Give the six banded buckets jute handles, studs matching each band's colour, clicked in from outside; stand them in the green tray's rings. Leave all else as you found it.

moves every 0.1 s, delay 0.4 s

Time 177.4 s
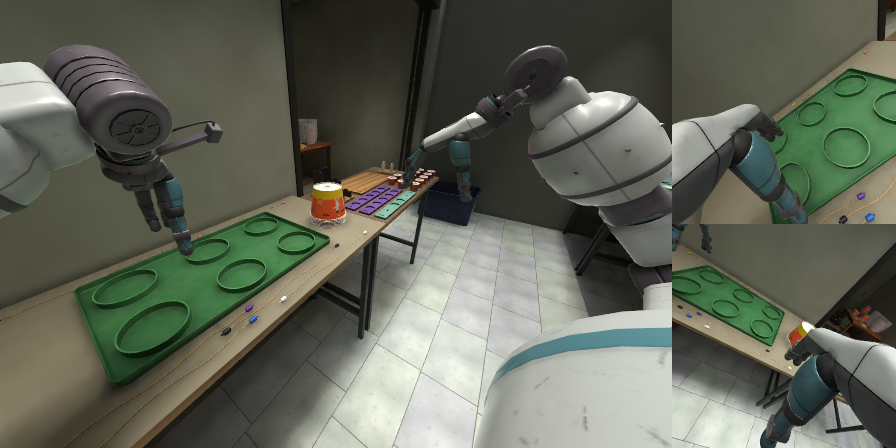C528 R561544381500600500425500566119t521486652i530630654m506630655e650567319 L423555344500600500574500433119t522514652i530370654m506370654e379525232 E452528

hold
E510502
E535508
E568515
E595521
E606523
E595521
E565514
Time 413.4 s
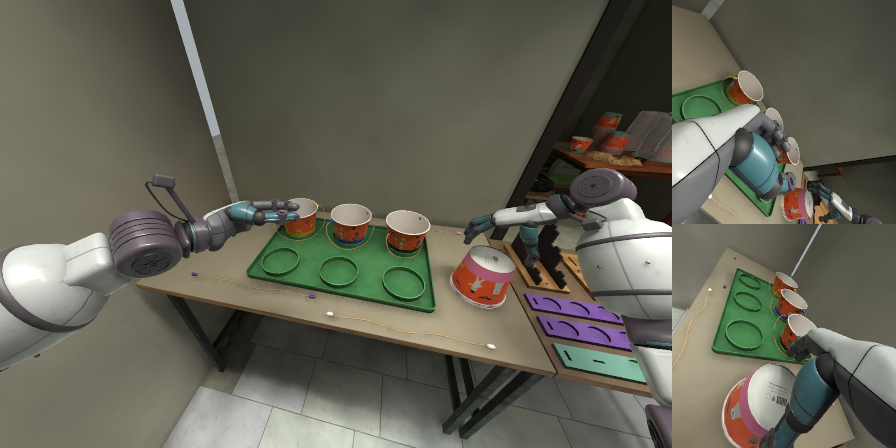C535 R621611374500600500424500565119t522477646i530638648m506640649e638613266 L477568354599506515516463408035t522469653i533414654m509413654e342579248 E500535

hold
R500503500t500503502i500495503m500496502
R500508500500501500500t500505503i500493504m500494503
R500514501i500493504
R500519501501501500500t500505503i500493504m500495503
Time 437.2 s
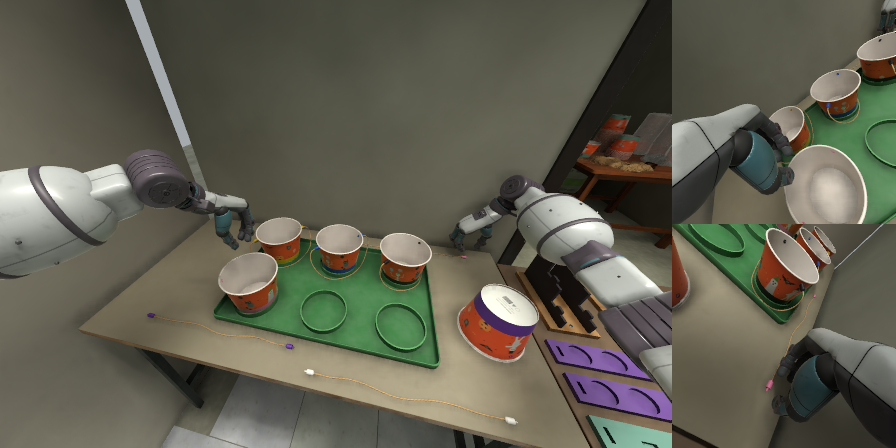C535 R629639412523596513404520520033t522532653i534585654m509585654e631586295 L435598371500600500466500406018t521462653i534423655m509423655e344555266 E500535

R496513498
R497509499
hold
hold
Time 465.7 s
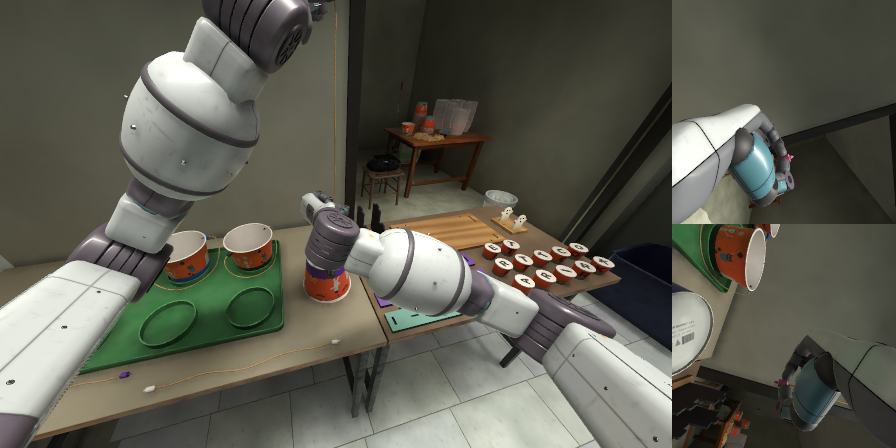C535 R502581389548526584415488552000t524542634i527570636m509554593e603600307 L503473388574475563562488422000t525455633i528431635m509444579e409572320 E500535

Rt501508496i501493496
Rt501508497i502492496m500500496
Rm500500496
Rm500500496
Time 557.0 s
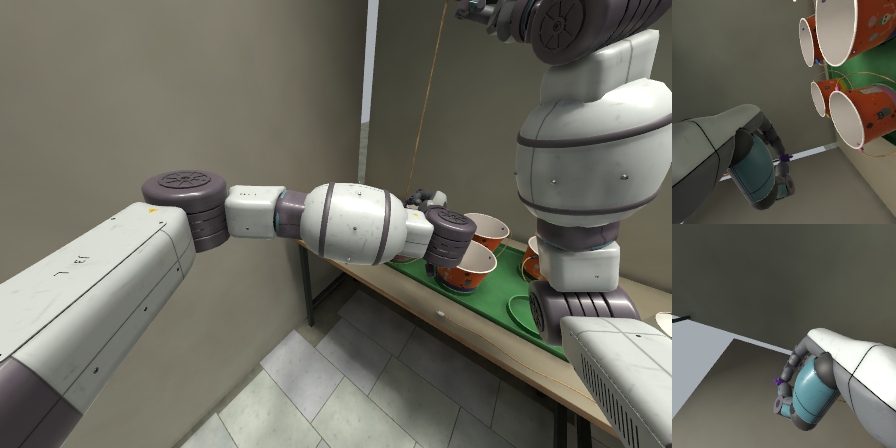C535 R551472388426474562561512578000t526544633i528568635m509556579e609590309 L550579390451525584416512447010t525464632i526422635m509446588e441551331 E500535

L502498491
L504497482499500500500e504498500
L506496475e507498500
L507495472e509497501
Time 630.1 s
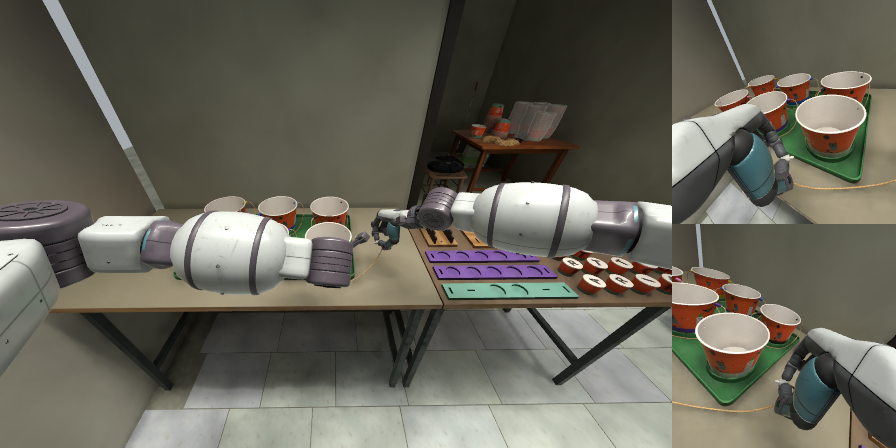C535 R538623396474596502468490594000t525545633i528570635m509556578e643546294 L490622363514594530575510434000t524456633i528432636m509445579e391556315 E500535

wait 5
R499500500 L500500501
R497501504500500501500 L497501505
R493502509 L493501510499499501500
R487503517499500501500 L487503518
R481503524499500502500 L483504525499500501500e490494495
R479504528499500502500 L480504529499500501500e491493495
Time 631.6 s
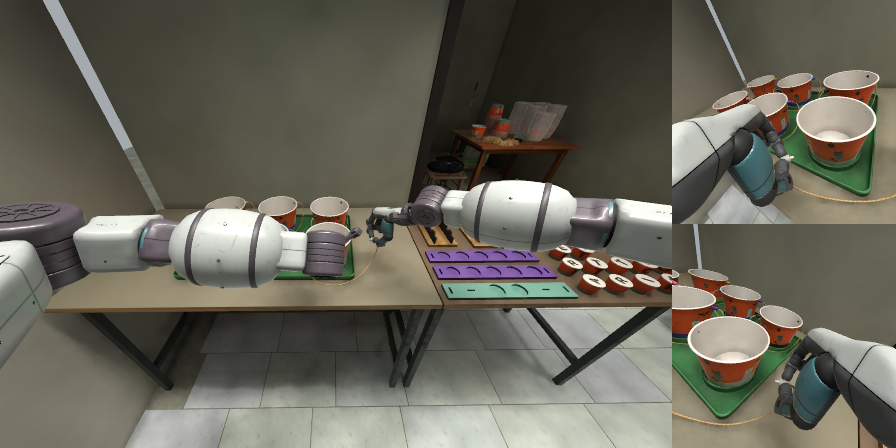C535 R532624404471596500469490594000t525545634i528570635m509556578e635548302 L484623372512595528575510434000t524456633i528432636m509445579e388555313 E500535

R486501521 L485502521
R489501516t501508497i501492496 L489501516
R493500511 L493500510
R497500505 L498500504
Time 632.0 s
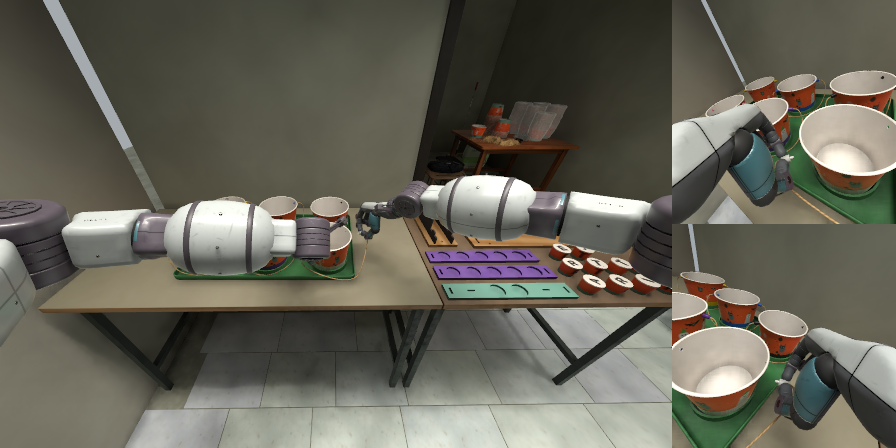C535 R524625415469595499468491594000t525545633i528569635m509556579e624549311 L476624384511595527575510435000t524456633i528432636m509445579e384554311 E500535

hold
L500500500
L500500500
hold
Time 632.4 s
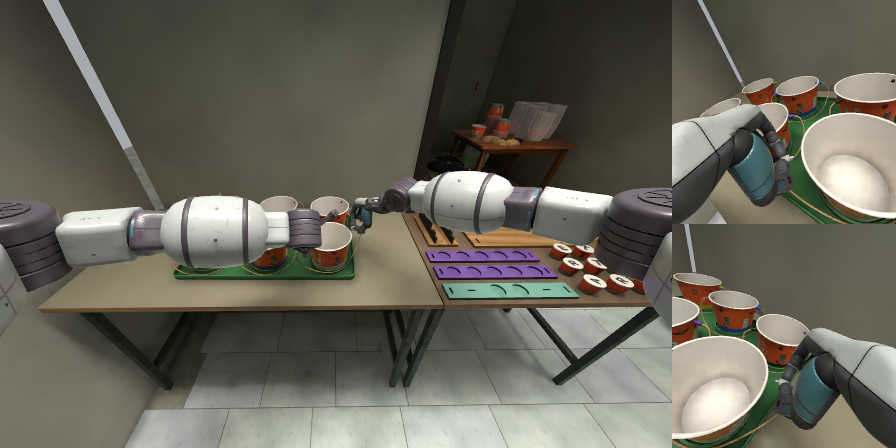C535 R520625421469595499468491594000t525545633i527570635m509556579e619550314 L471625389511596527575510435000t524456633i528432636m509445579e383554310 E500535

hold
L500499500
R499499500
hold
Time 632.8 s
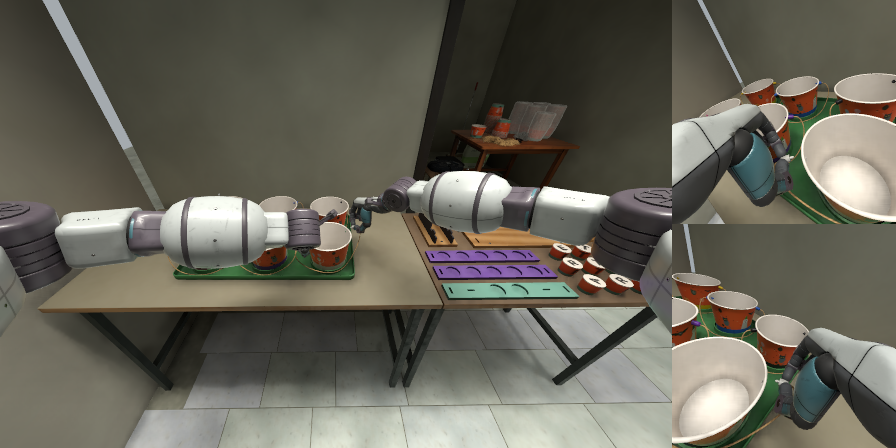C535 R520625422469595499469490594000t525545634i527570635m509556579e619550314 L471625390511595527575510435000t524456633i528432636m509445579e383554310 E500535

hold
hold
hold
hold
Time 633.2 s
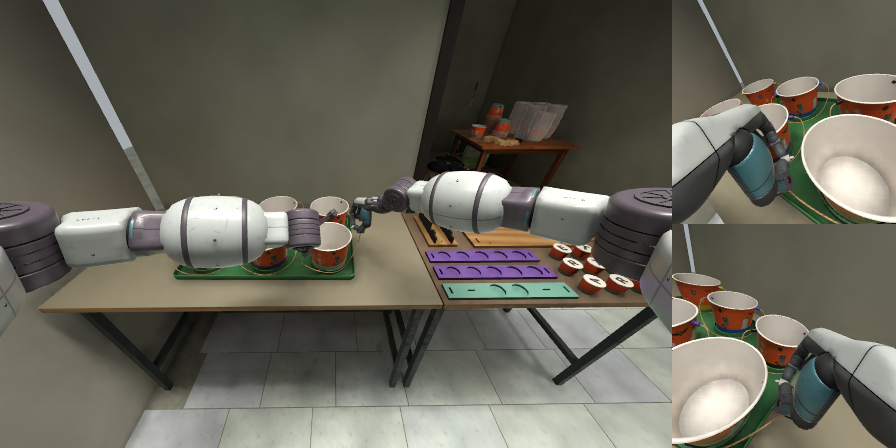C535 R519625422469595499469490594000t525545634i527570635m509556579e619550314 L471624390511595528575510435000t524456633i528432636m509445579e383554310 E500535

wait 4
R497503498500496504500 L503501502500500501500
R494505497499491509500 L506503503499501501500e508497505
R494507497499489511500t501508496i502491495 L508505504499501501500
R494505497500490510500 L508504505499500501500
R494504496500493506500 L506504503
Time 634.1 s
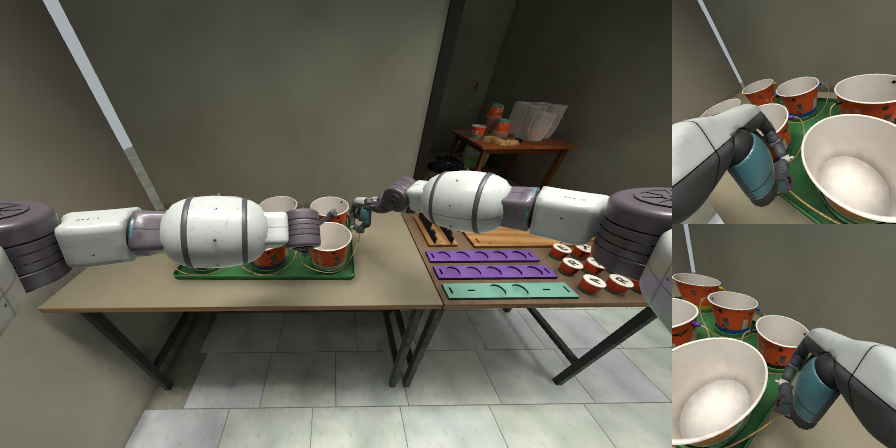C535 R519625421467594499467490594000t525545633i527570635m509556579e619551314 L472625390511596528575510435000t524456633i528432636m509445579e384554310 E500535

R495501497 L505501503
R496500498500500501500t500505497i501493496
R498502498t500503499i500496498m500500499 L500501500
Rt501504498i501495497 L501501501
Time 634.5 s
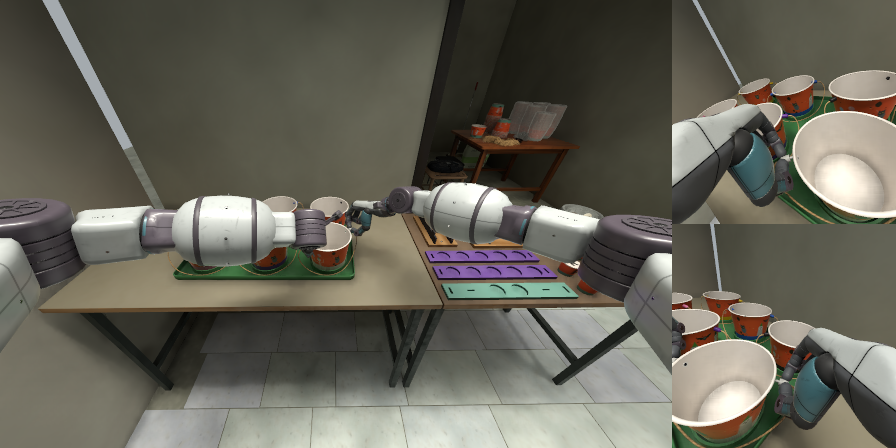C535 R516628420456590493456486588000t525545633i528569635m509556579e619562312 L475627391510596526575510435000t524456633i528432636m509445579e387554312 E500535

R499502500t501505498i501494497 L501502501
R499502500t501506497i501493496 L501501501
Rt501507497i501492496
R499500499t502508496i502491495m500500501
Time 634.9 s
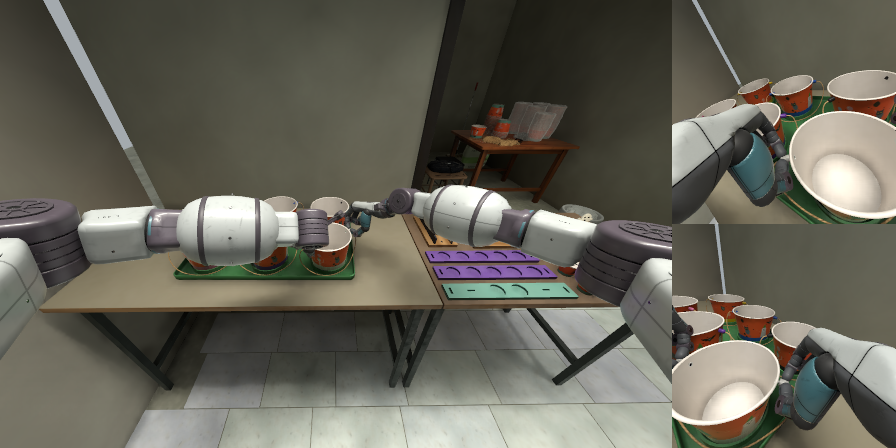C535 R515628419456589493456485588000t524545633i527570635m509556578e619563312 L475627392510596526575510435000t524456633i527431636m509445579e388555313 E500535

hold
hold
hold
Rt502514494i503487492 L501500501t503486493i503514491
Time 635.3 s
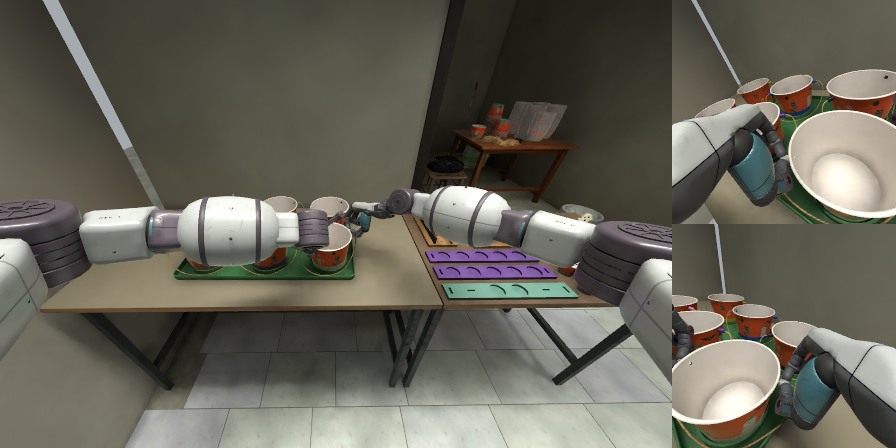C535 R515628419456589493456485588000t524545633i527569635m509556578e619563312 L475627392510596526575510435000t524456633i527431636m509445579e388555313 E500535

R498500499t503519490i504482488 L502500501t503480490i504518488
R497501498i502481488 L503500501t503480489i504519487
R496501497t503520490 L503500502t503480489
R493502495 L507501504i504520487
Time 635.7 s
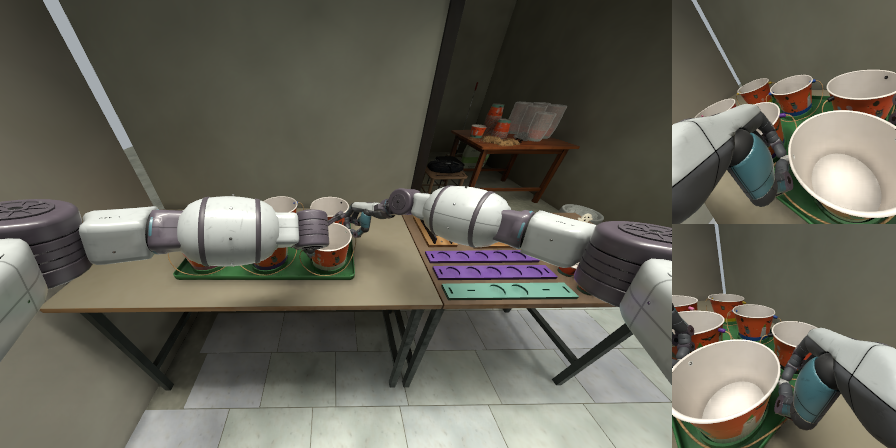C535 R515628419456589493456485588000t525545633i529569635m509556579e619563312 L475627392510596526575510435000t524455633i527431636m509445579e388555313 E500535

R488503493 L511502507
R489503494t505519490 L510502506
R491502496t505519489
hold
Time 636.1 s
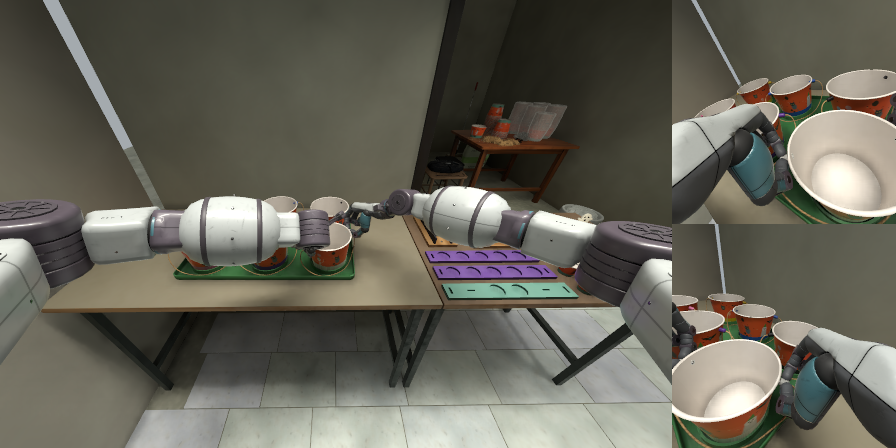C535 R514629419456589493456485589000t523546633i528569635m509556579e619563312 L476628393510596526575510435000t524454633i528431636m509445579e389556314 E500535

hold
hold
hold
hold
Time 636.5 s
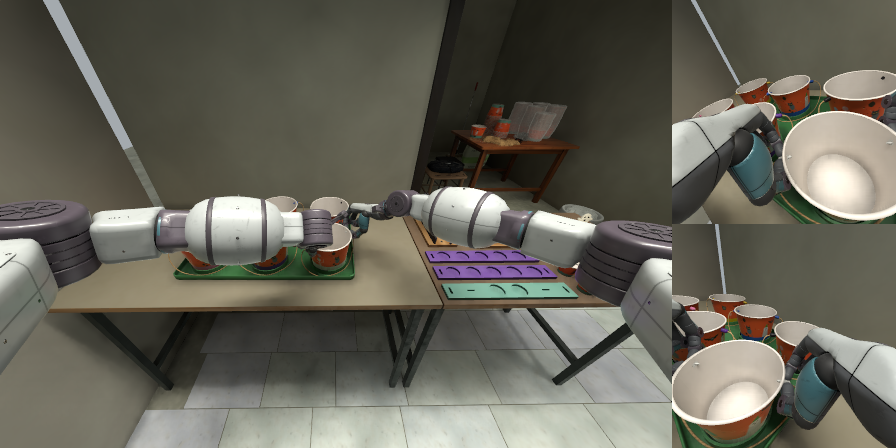C535 R513629418455589493456485589000t522547633i528569635m509556579e619563312 L477628394510596526575510435000t522454633i528431636m509445579e390556314 E500535

R494502497t504515493i502485492 L504500501t504485492i503515491
R495501498t502505498i501495498e499497501 L503500500t501495498i500506498
R497501499t500499500i499500500e499496502 L501499500t501500500i501500500
R498500499i495501500 L500499500t501501500i501500500e501495501
R500500500t500499500i498501500 L499499499t501501500i501499500
R502500502t500499500i499501500 L498499499t501501500
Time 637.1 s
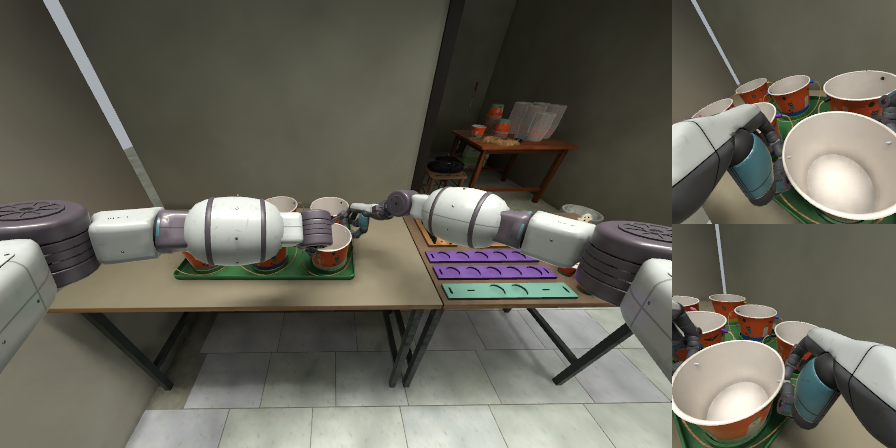C535 R514629418455589493456485589000t523546633i533569635m509556579e619563312 L477628393510596526575510435000t521454633i527431636m509445579e390556314 E500535

R504501503t500497500i499503500 L496500497t501503499i500497499
R506497504t501493500i499508499m500499504 L494497497t501507500i499491499m500501504
R507489504t502491500i499510500m500500507 L493489495t501509500i498490499m500501508
R508479503t502494500i499506500m500500507 L493479494t501506501i498493500m500502509
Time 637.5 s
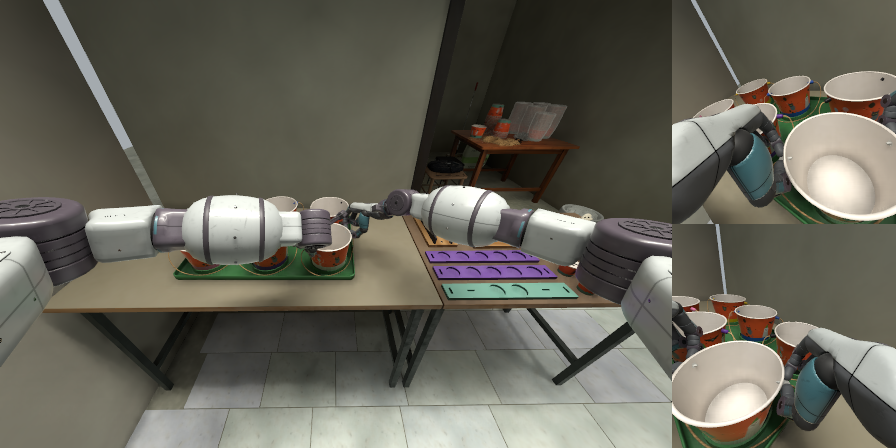C535 R513628418455589493456485588000t522544633i528571636m509556579e619562312 L477628393510596526575510435000t522456633i528429636m509445579e389555314 E500535

R509465500t501498500m500500508 L497465492t501502500i499498500m500500508e493482497
R509455496m500499506 L501455491t501499500m500500506e494476498
R508455494m500499506 L503455491m500499504e497477499
R506464495t501500500 L502464493e498483499
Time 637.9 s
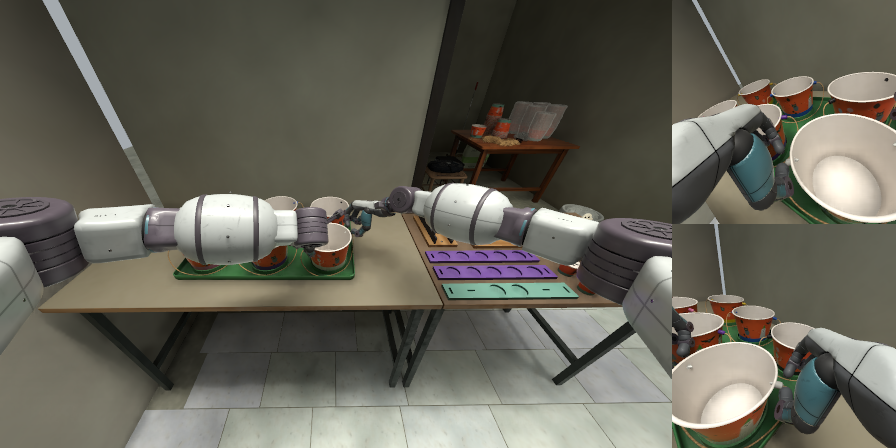C535 R516624420456589493456485588011t523536633i527580635m509556585e620561312 L474623391510596526575510435010t523464633i526420635m509446586e386553312 E500535

R503480498 L501480497
Lm500500501
hold
hold
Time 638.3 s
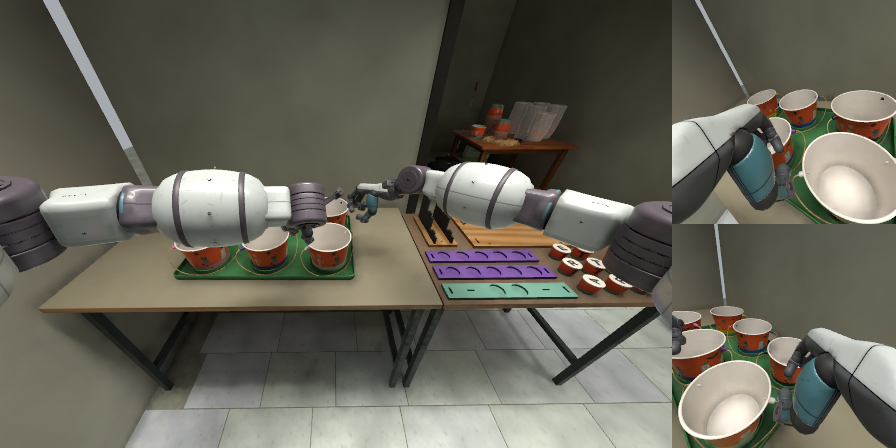C535 R520606418456589493456485588010t524537633i526580635m509554592e625552310 L475605388510596526575510435010t524463633i526420635m509446592e384544312 E500535

R505497493501501499500t500498500i500502500 L496497495500504501500t500503500i499498500
R511494483502502497500t500495500i499505500e518485487 L491495490500508503500t500506500i499494500
R521489470504504495500t500491501i499509500e530476477 L483490483500514504500t500509501i499491500
R527486459505505494500t500489501i499510500e538472468 L477487477499519505500t501511501i499490500
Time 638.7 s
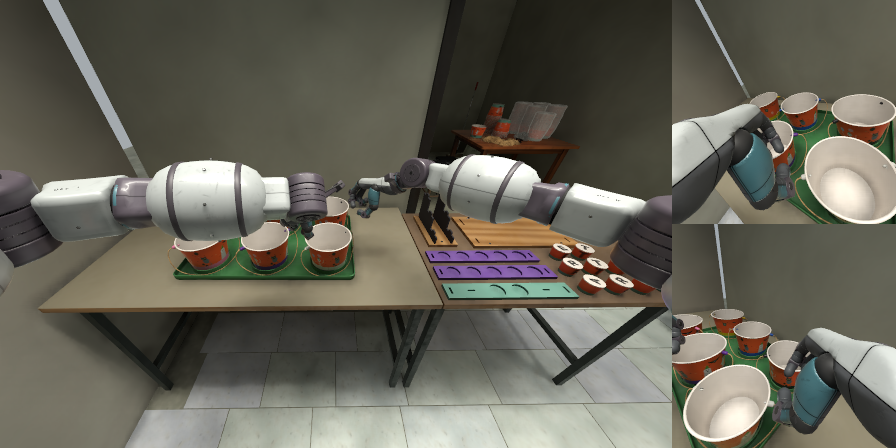C535 R520605418456589493456485588010t524536633i526580635m509554593e625551309 L475604387510596526575510435009t524463633i526420635m509446593e384543311 E500535

R533484451505506492500t499489506i498511505 L472485473499522506500t499511506i498489505
R534484448505506492500t497489511i497510510 L471485471500524507500t498511511i497489511e453489455
R535483448505506492500t497489514i497511515 L470484472501525506500t496511515i497491514e453490449
R535485448505506491500t498491513i498507512 L471485471501525506500t498509513i498493512e455492445
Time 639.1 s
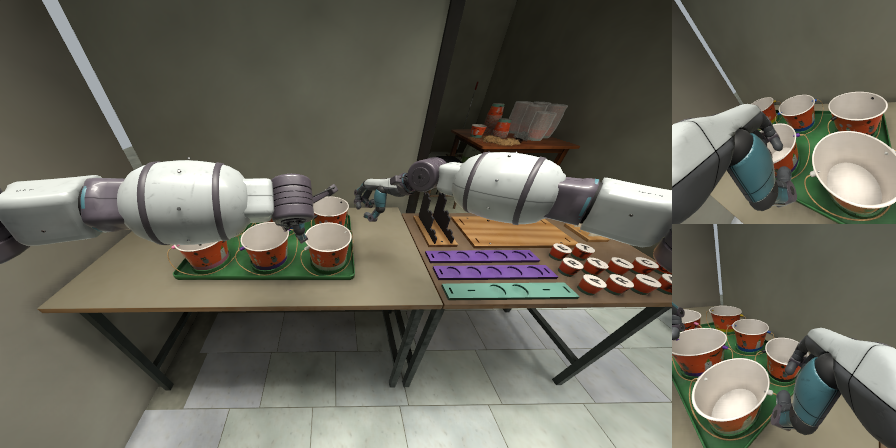C535 R528601407461592500460483590022t524528634i525588635m509554593e637542300 L468600381509597524560514421022t524471634i525412635m509446593e373540303 E500535

R535486448505506491500i499504507 L470487471501525506500i499496507
R534481449505506491500 L470483472502524506500
R535486447504507491500 L470487470502524506500
R535485449505506491500 L471485471503524505500
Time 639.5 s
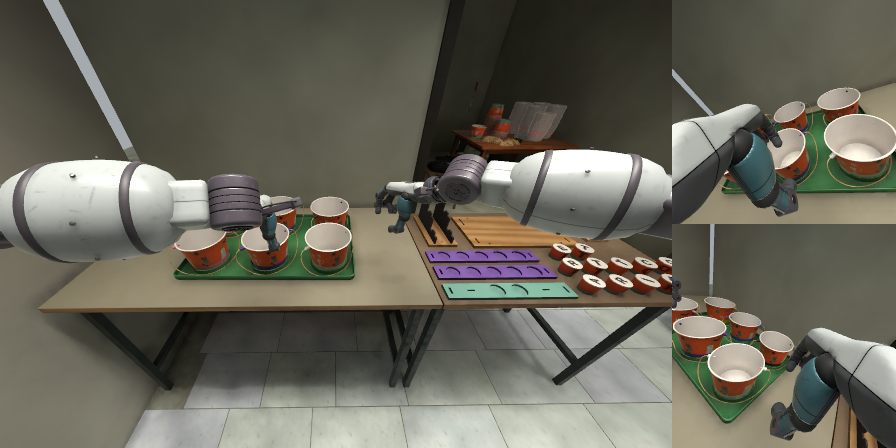C535 R543595385473596511466480592043t521515648i522602650m509554593e654536281 L456594368507597522527519406043t521486649i521399650m509446593e354536282 E500535

R534485451504505492500 L471486473503520504500
R531487456502504494500 L474487475502515502500
R524491467 L480490482501508501500
R516494479499501498500 L487494489500503500500
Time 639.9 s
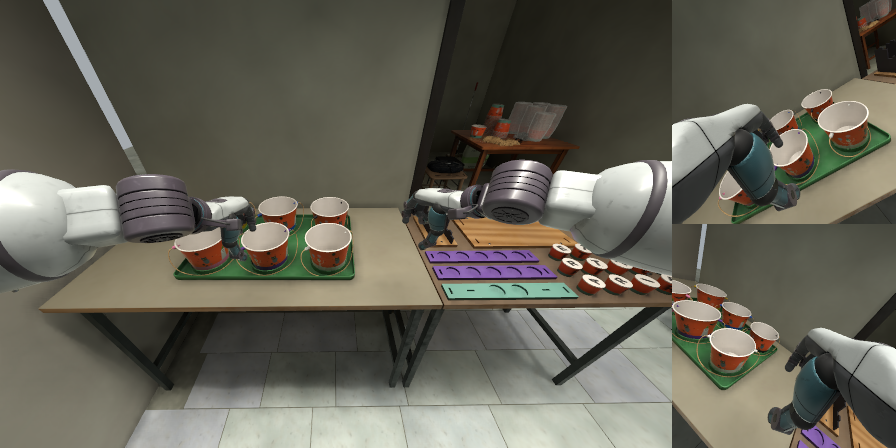C535 R558588364486597522472475593045t521513652i521603653m509554593e666538259 L444588356505597524490524404045t521487652i521396653m509446593e339537256 E500535

R509498492 L494498497499501500500
R503501500499500499500
R500501502
hold
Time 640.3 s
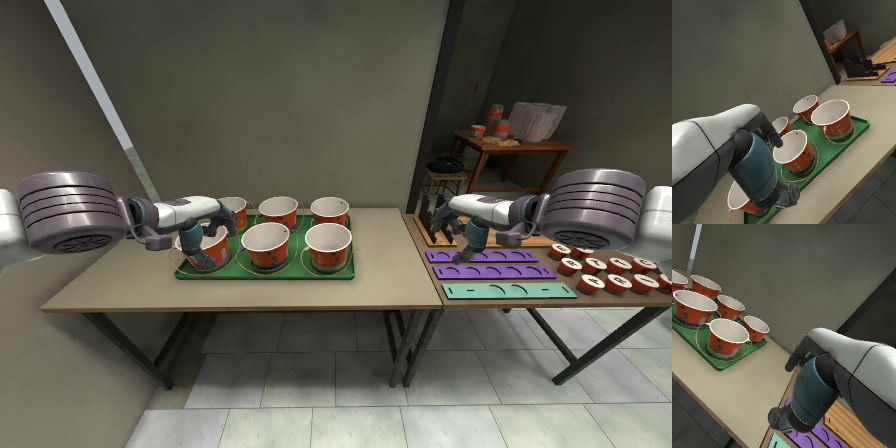C535 R569583349492596526475473593045t521513652i521603653m509554593e672540242 L435583348506596526476527407046t521487652i521397653m509446593e333540238 E500535

L500500499
hold
R501500499 L500500499
L500500499
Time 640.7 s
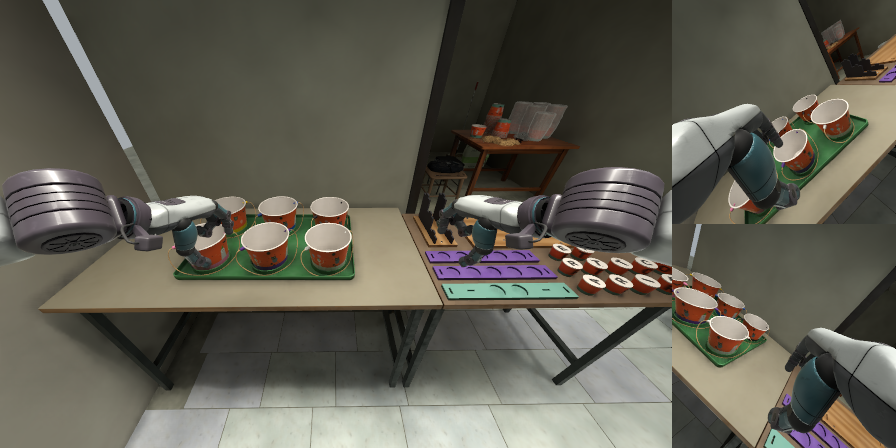C535 R570583348493597525474474593045t521513652i521603653m509554593e673539240 L434583348506597525475526407046t521487652i521397653m509446593e333539237 E500535

hold
hold
hold
hold
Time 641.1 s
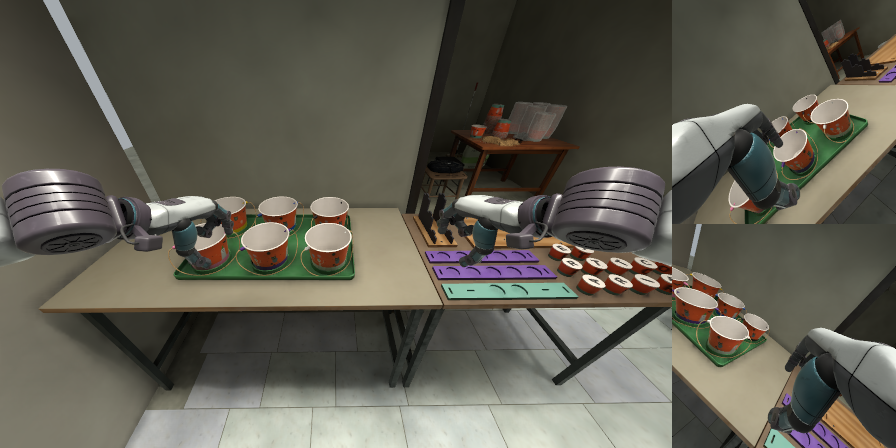C535 R570583348493597525474474593045t521513652i521603653m509554593e673540240 L434583347506597525475526407046t521487652i521397653m509446593e333540237 E500535

hold
hold
hold
hold
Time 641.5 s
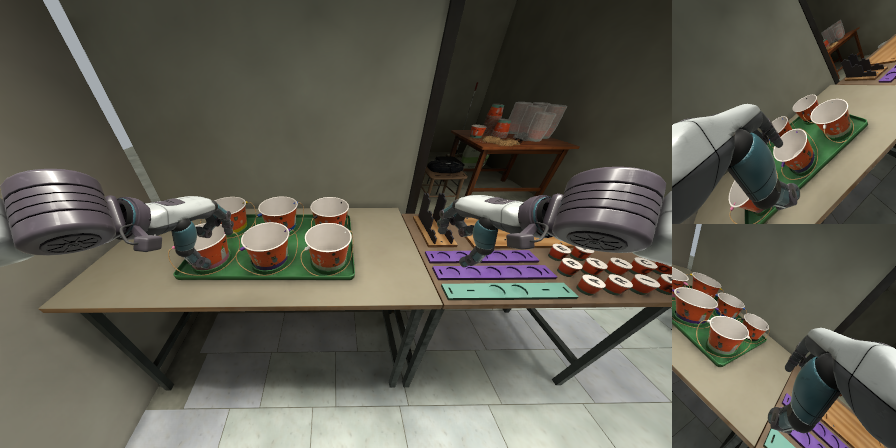C535 R570583348493597525474474593045t521513652i521603653m509554593e673540240 L434583347506597525475526407046t521487652i521397653m509446593e333540237 E500535

hold
hold
hold
hold
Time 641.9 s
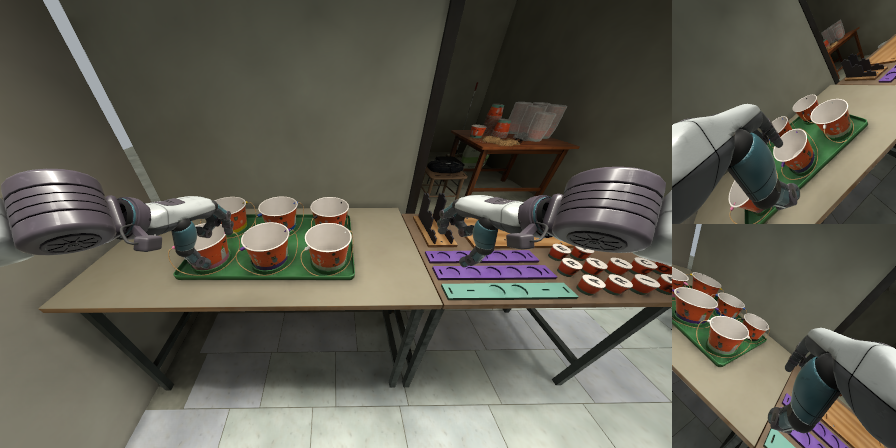C535 R570583348493597525474474593045t521513652i521603653m509554593e673540240 L434583347506597525475526407046t521487652i521397653m509446593e333540237 E500535

done
